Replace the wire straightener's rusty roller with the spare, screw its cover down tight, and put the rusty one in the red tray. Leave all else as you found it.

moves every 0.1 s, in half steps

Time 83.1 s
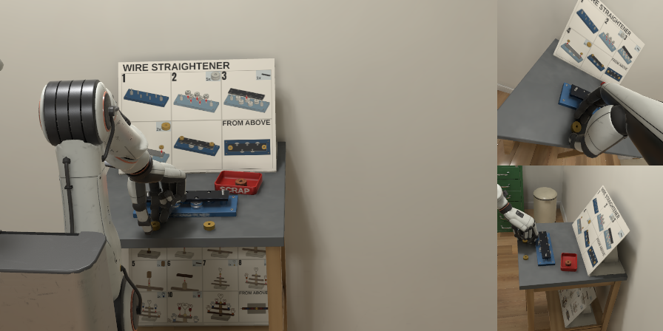C526 R433743670500600500535500594034t522538677i533594678m509593678r486557594l469556584e426624550

R501506498t500504500i500496500m500495500
Rt500504500i500495500m500495500
Rt500504500i500496500m500495500
Rt500504500i500495500m500495500
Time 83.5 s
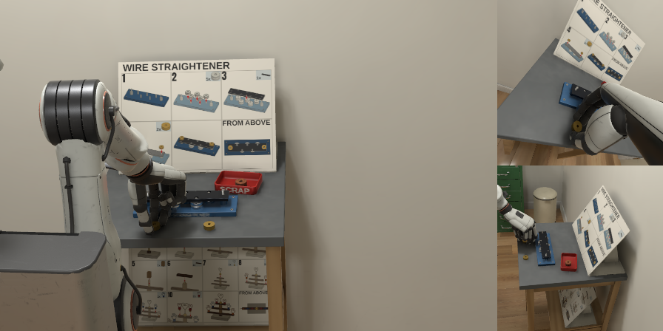C526 R433744670500600500535500594023t522543677i533589678m509587678r486557594l469556584e426624551

Rt499504500i500495500m500495500
Rt499504500i500495500m500495500
Rt499500500i500498500m500500499
Rt501506498i500498499m500497498r500500499l501500499
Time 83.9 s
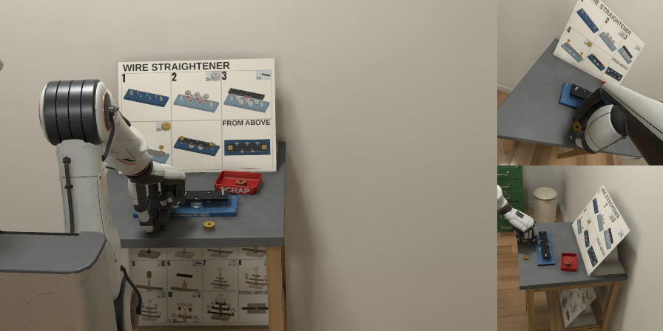C526 R433743670500600500535500594019t521544677i533585678m509585678r486557594l469556584e426624550

Rt501512496i499496498m499495497r500500496l501501496
Rt501514496i499495498m499494498
Rt501510497r500500496l501501496
R500496500i499496499r500500496l501501497
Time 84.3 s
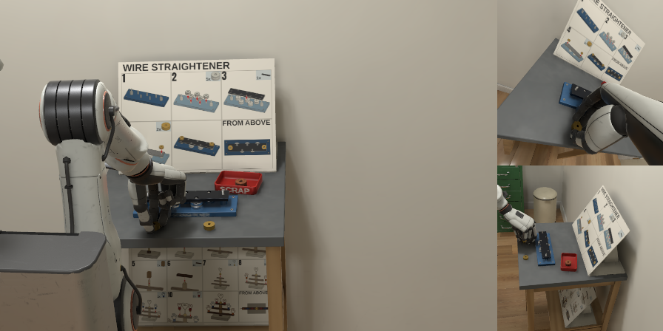C526 R433744670500600500535500594016t522547676i533585678m508584678r486557590l470557580e426624551

R500484500t500509498r500500496l501501497
R501470498r500500496l500501497
R500450500r500501496l500500497
R498438508r499501496l500501497
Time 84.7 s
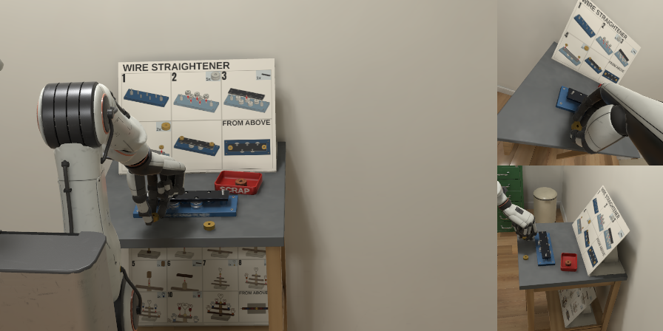C526 R433736671500600501535499594017t522547676i533585678m508584678r486558584l470558576e426623547

R492442532i500495498r499501496l500501497
R486460553t500511497i499494498r499501497
R482480571t500512496m500494497r500502497l500501498
R482492576t500511497i499496499m500494498
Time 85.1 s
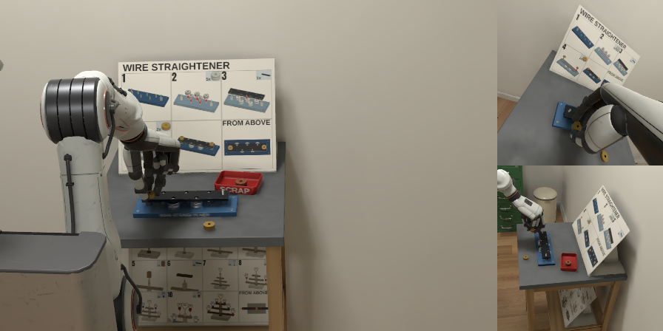C526 R430728681500600500535500594016t522547676i533585677m508584678r486559581l469559573e425624553

R483498565t500510497m500495498r500502498
R488500550t500511497i499495499m500494498r499502499
R493500530t500512497i499494498m500493497
R496498518t500513496
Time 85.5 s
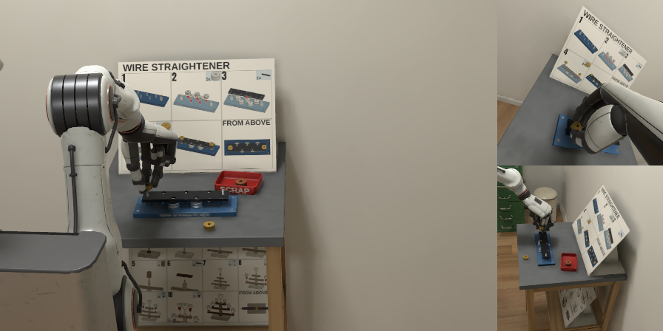C526 R427729693500600499535501594016t522547676i533585678m509584678r485561579l469560572e425626564

R498496508t500511497m500494497
R501496503t500508498i499496499m500495498
hold
Rt500509498
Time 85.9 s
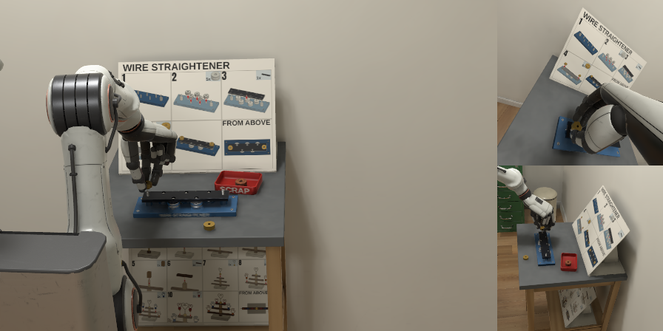C526 R427728694500600500535500594016t522546676i533585678m509584678r485561579l469560572e425627565

R501498498
hold
hold
R501500498
R501504498
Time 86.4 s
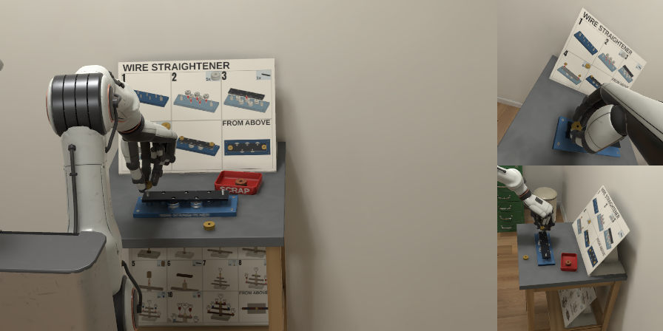C526 R427729694500600500535500594016t522546676i533585678m509584678r485561579l469560572e425627565

R501508498
R501508498
R501508498
R501508498
